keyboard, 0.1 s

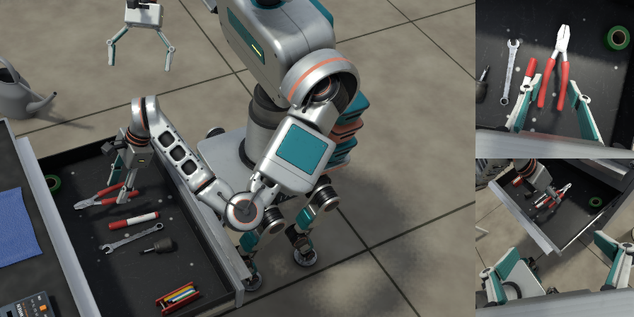R -191 1143 1326, -5 73 -68, -100 1 8, 144. L -226 1320 1037, -31 93 -17, -48 1 88, 54. Camera 1398, 6 75 66, 100 -7 0

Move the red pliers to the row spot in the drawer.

L> a10 f12 w10 x10
